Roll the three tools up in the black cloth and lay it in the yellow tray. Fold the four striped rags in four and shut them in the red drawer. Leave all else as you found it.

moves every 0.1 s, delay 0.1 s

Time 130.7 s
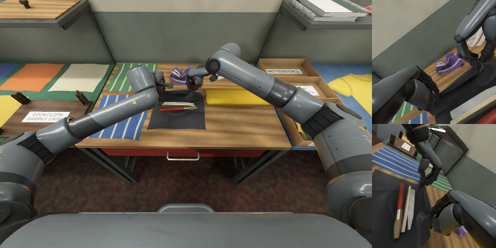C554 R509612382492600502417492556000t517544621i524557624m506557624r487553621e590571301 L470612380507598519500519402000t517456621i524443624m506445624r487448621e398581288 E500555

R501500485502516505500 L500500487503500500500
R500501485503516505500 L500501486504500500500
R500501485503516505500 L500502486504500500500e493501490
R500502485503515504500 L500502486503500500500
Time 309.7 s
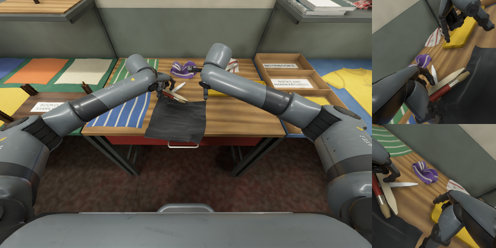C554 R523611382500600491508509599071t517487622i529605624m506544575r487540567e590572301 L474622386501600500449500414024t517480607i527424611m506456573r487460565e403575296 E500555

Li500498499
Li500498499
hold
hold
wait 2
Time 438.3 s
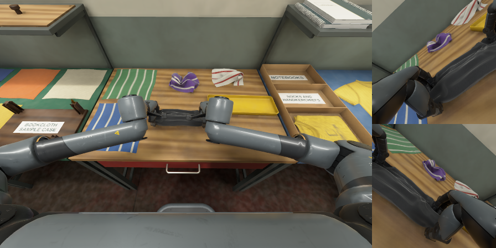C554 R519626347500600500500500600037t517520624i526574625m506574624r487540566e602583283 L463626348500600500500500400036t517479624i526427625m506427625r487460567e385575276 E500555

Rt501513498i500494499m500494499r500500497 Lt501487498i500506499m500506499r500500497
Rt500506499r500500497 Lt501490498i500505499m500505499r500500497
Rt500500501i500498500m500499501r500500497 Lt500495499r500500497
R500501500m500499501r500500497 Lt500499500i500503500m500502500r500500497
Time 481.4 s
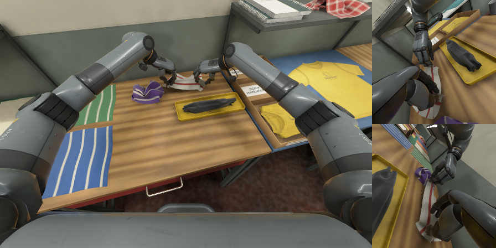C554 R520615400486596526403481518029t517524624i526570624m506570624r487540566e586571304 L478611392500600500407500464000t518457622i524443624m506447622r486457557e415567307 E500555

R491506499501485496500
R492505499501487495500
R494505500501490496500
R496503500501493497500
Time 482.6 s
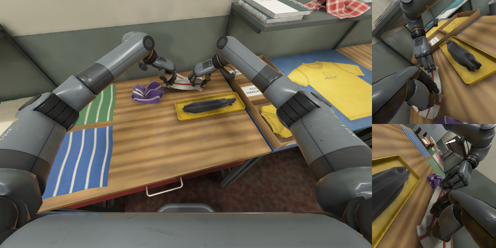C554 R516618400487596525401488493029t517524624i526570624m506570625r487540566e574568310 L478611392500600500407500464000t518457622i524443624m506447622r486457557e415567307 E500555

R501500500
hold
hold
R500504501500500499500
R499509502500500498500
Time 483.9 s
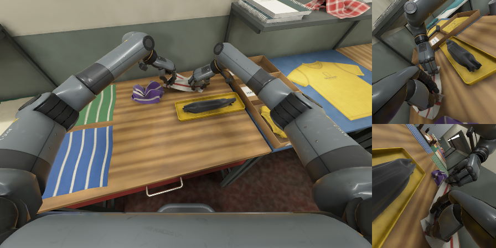C554 R516625401490596525401491494029t517524623i526570624m506570625r487540566e570570310 L478611392500600500407500464000t518457622i524443624m506447622r486457557e415567307 E500555

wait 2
R500503500t500503500m500499500
Rt501509498i500496499m500496498r500501498
Rt501516497i499493499m500493498r500500497
Rt502515496i499493499m500493498r500500497
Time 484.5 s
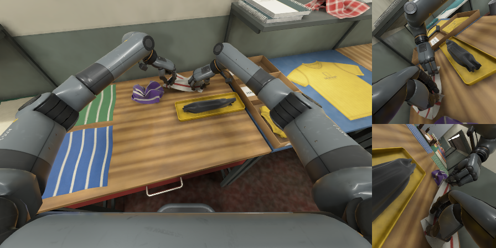C554 R516625401490596525401492494026t516526623i526569624m506569624r487540566e570570310 L478611392500600500407500464000t518457622i524443624m506447622r486457557e415567307 E500555

Rt501508498r500500497
Rt500500501m500498500r500500497
Rt500497501i500499500m500500501r500500499
Rt499494502i500502501m500502502r500500502
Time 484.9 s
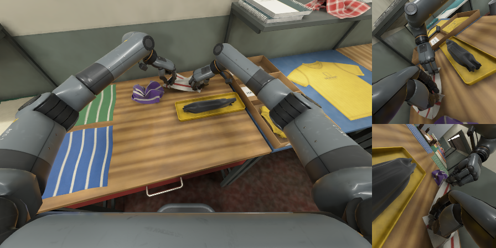C554 R516626401490596525401491494008t518538621i525562623m506562622r487540561e570570310 L478611392500600500407500464000t518457622i524443624m506447622r486457557e415567307 E500555

Rt499490503i500503502m500503502r500500505
R501501499t499490502i500504501
Rt500497501i500501500m500499500
Rt501504499i500497499m500497499r500500499
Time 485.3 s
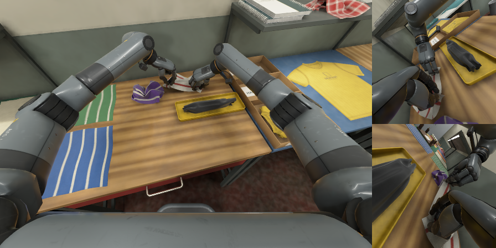C554 R516625401490596525401491494017t516532623i525565625m506565625r487540566e570570310 L478611392500600500407500464000t518457622i524443624m506447622r486457557e415567307 E500555

R501502500t501509499i500495499m500495499r500500497
Rt501510498i500494499m500495499
Rt502513496i499493498m500494498r500500497
Rm500495498r500500497
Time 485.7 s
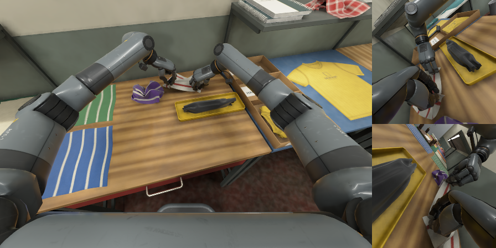C554 R516626401490596525401491494003t517540621i525561624m506559623r487540563e570570310 L478611392500600500407500464000t518457622i524443624m506447622r486457557e415567307 E500555

Rt501508497i500494498m500495498
Rr500500497
R500500499t501509497m500495498
Rt501510496i499493498m500494498r500501497
hold
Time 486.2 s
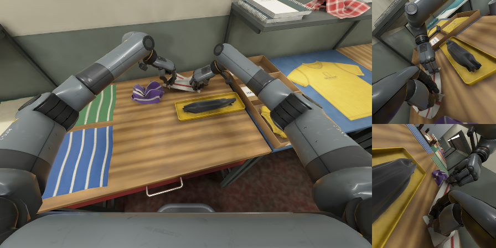C554 R516626400490596525401491494000t517542621i525559623m506558623r487540559e571570310 L478611392500600500407500464000t518457622i524443624m506447622r486457557e415567307 E500555

Rt501511496
Ri499492498m500494497r500501499
R500501499
Rm500493497r500501499
R501501500t502512495
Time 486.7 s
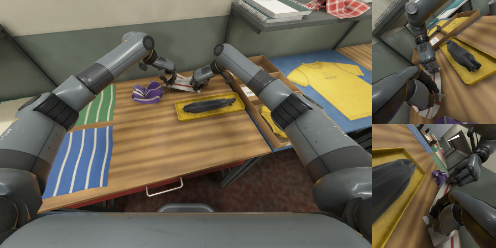C554 R516625400490596525401491494000t517542621i525559624m506558623r487542557e571570310 L478611392500600500407500464000t518457622i524443624m506447622r486457557e415567307 E500555

Rr500501500
Ri499492497
hold
Lt502488495
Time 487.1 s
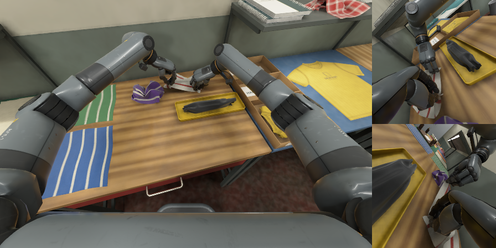C554 R516625400490596525401491494000t517542621i525559624m506557623r486543556e571570310 L478611392500600500407500464000t517456621i524442624m506449621r486457557e415567307 E500555

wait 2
R500496500500499499500 L500498500
R501490500500498498500 L500496499
R501482500500497497500t501510497i499493498m500495498 L500493499
R501477499499496496500t500504499i500496499m500497499e500484505 L500491498
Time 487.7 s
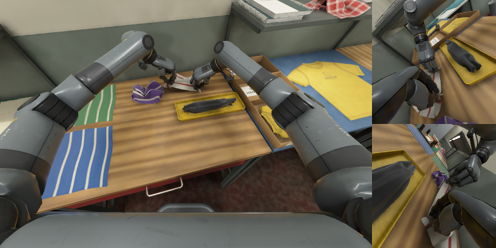C554 R517623400491597524401493492000t517542621i525559624m506557623r486543557e571569310 L478610392500600500407500464000t516455621i524442624m506449621r486457557e415567307 E500555

R501473499499496496500t500502499i500497499m500498499e500482506 L501489497
R501472500499496497500t501503499i500497499e499484505 L501487497e498491501
R501471500499496498500 L501485498500501500500
R501471500499496499500 L500483498500502500500
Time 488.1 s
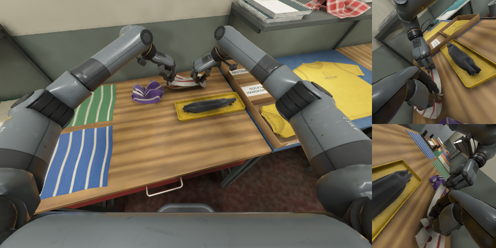C554 R517611400495597523401498486000t517541622i524558624m506557623r486543557e571562312 L478605391500600500407500464000t516455621i524442624m506449621r486457557e413564307 E500555

R502471500499496499500 L500483498499502500500
R502472500499496499500 L501481498500502500500
R501473500499497499500 L501481498500503500500
R501475500499498499500 L500481498500503500500
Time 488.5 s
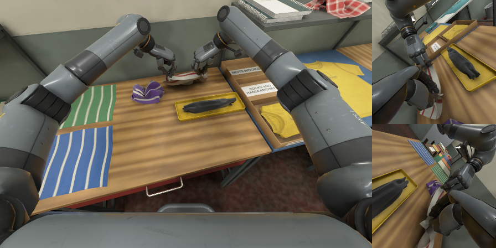C554 R518598400495598521402499480000t517541622i524558624m506557623r486543557e569556314 L478597390500600500405500468000t516455621i524442624m506449621r486457557e413561308 E500555

R501481500 L500485498500503500500
R501487500499499500500 L500489499
R501493500 L500495500
hold
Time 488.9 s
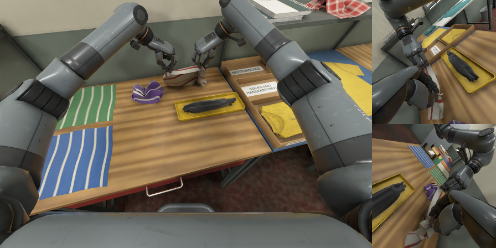C554 R518591400495598520402499478000t517541622i524558624m506557623r486543557e567551315 L478591390500600500404500471000t517455621i524442624m506449621r486457557e413558308 E500555

hold
hold
R500500500
R500499500 L500498499
R500494500501499500500 L500493499502501500500
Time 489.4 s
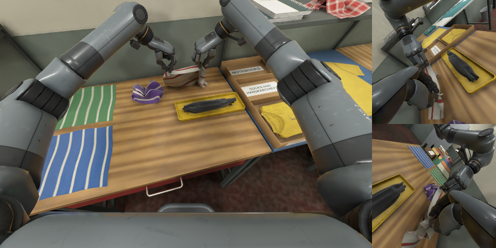C554 R518591400495598520402499478000t517541622i524558624m506557623r486543557e567551315 L478591390500600500404500471000t517455621i524442624m506449621r486457557e413558308 E500555

R500487500 L500487499505501501500
R499477499501499500500 L499478497509501503500
R499469497501498500500 L498470496511502504500
R499465496502498500500e503482501 L497466494511502503500
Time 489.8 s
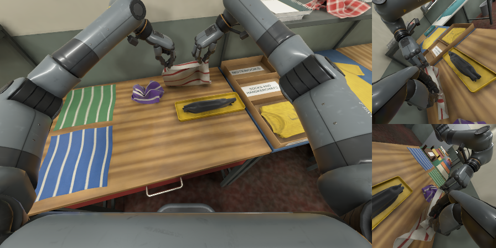C555 R518584400494598521403499476000t517541622i524558624m506557623r486543557e567549315 L478584389497599510404500473000t517455621i524442624m506449621r486457557e411557307 E500555

R498465495502498500500 L496465493511501503500
R495466492502499500500 L492465491509501502500e485485493
R491467489503500501500 L489467488506501502500
R487470485503500501500 L485471484504500501500
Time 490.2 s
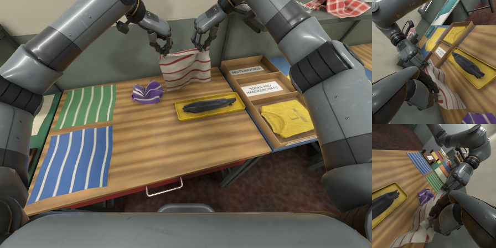C554 R516568397494597524403500474000t517541622i524558624m506557623r486543557e569542315 L475568387494597525403500474000t517455621i524442624m506449621r486457557e405551305 E500555

R483474482503500501500 L482475482502500501500
R479479480503500501500 L479479480502500501500
R477484478502500501500 L477484479
R474491477502500501500 L475491478501500500500
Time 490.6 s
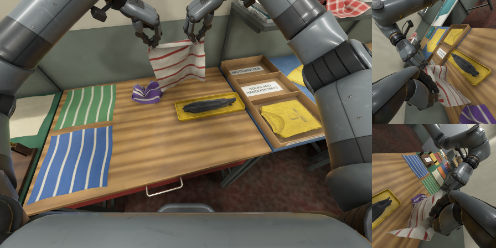C554 R508558390492595529403500474000t517541622i524558624m506557623r486543557e574541313 L467558379492595529403500474000t517455621i524442624m506449621r486457557e397548299 E500555

R473496477 L473496477501500500500
R472499477501500500500 L472499477501500501500
R471500477501500501500e501502500 L471500478501500501500
R471501477501499501500 L470501478
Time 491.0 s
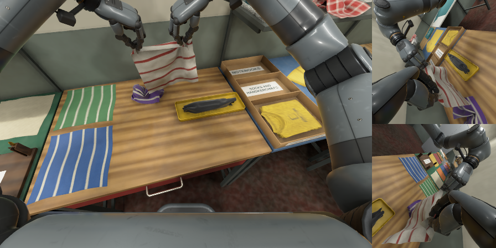C554 R496556380492595531403501475000t517541622i524558624m506557623r486543557e577542313 L455556369492594532403500474000t517455621i524442624m506449621r486457557e387547288 E500555

R471502478 L470502478500500500500
R470502479501500500500 L470503479
R470502479 L469503480500500500500e484488463
R471503480 L470503481e487484463
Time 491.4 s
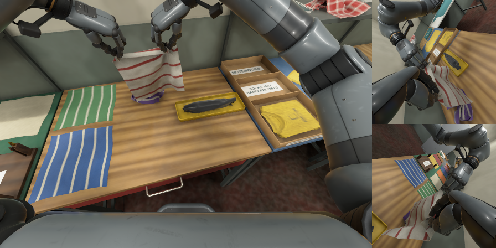C554 R483557370492594533403501475000t517541622i524558624m506557623r486543557e575543313 L442557359492594533403501474000t517455621i524442624m506449621r486457557e378545273 E500555

R474504482 L473504483e491482466
R480504487500500501500 L480504487500500501500e495486474
R486502491 L487502491e497490481
R494501496 L494501496e499494491
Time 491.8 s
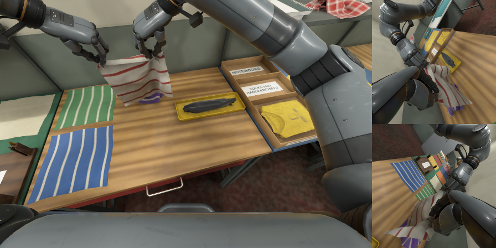C554 R473558364492594533403500475000t517541622i524558624m506557623r486543557e571544315 L431558353491594534403500474000t517455621i524442624m506449621r486457557e373538259 E500555

L499500499499500500500
R500500500 L500500500
hold
hold
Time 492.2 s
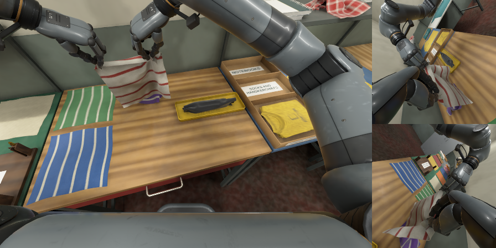C554 R471558363491594533403500475000t517541622i524558624m506557623r486543557e570544315 L430558352491594533403500474000t517455621i524442624m506449621r486457557e373536256 E500555

hold
hold
hold
hold
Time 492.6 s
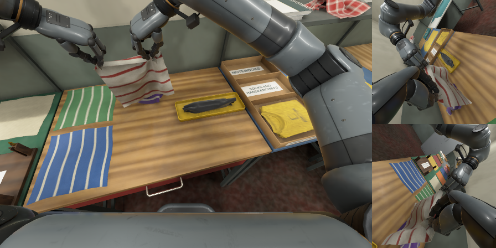C554 R471558363491594533403500475000t517541622i524558624m506557623r486543557e570544315 L430558352491594533403500474000t517455621i524442624m506449621r486457557e373536256 E500555

R500500499
hold
hold
hold
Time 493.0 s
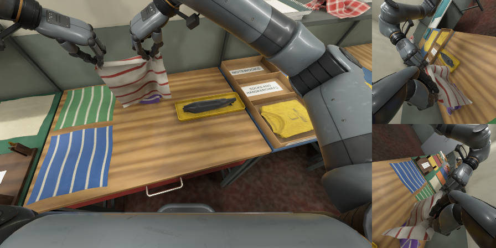C554 R471558363491594533403500475000t517541622i524558624m506557623r486543557e570544315 L430558352491594533403500474000t517455621i524442624m506449621r486457557e373536256 E500555

hold
hold
hold
hold
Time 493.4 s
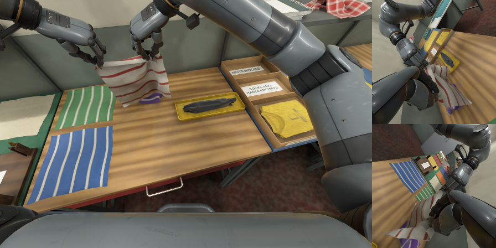C554 R471558363491594533403500475000t517541622i524558624m506557623r486543557e570544315 L430558352491594533403500474000t517455621i524442624m506449621r486457557e373536256 E500555

hold
hold
hold
hold
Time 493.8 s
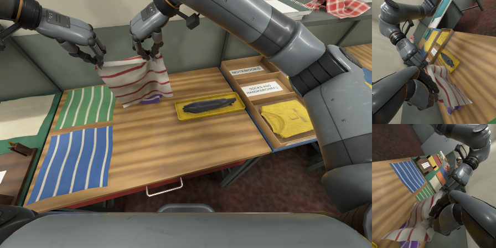C554 R471558363491594533403500475000t517541622i524558624m506557623r486543557e570544315 L430558352491594533403500474000t517455621i524442624m506449621r486457557e373536256 E500555

hold
hold
hold
hold
hold
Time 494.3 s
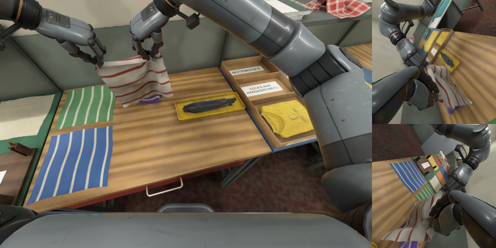C554 R471558363491594533403500475000t517541622i524558624m506557623r486543557e570544315 L430558352491594533403500474000t517455621i524442624m506449621r486457557e373536256 E500555

hold
hold
hold
hold
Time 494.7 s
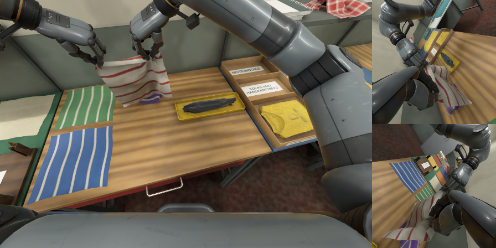C554 R471558363491594533403500475000t517541622i524558624m506557623r486543557e570544315 L430558352491594533403500474000t517455621i524442624m506449621r486457557e373536256 E500555

hold
hold
hold
hold
B493500500
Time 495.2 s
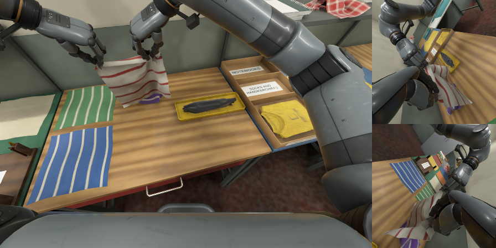C554 R471558363491594533403500475000t517541622i524558624m506557623r486543557e570544315 L430558352491594533403500474000t517455621i524442624m506449621r486457557e373536256 E500555

B480500500
R500498497 B465500500
B454500500
B447500500
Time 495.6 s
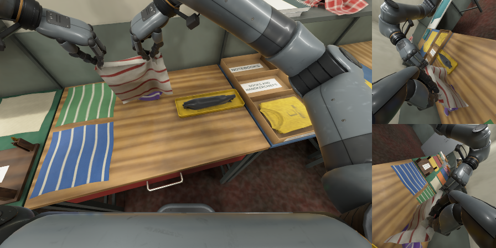C555 R471559362491594532403500475000t517541622i524558624m506557623r486543557e570544313 L430559352491594532403500474000t517455621i524442624m506449621r486457557e373536255 E500555

R500498498501500500500 B447500500
B452500500
B463500500
B478500500
